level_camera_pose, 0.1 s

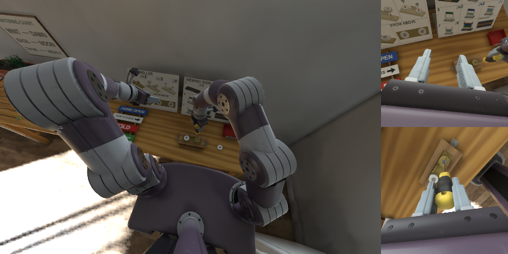R 50 656 396, 1 100 0, 52 0 -85, 31. L -194 471 459, 39 74 55, 81 0 -58, 50. Base. Camera 880, 0 86 52, 100 0 0
R513664349501600500552500415031 L452618365539574555581500442050 B500500500

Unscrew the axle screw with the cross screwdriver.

R513664349501600500586499448021 L452618365539574555581501442050
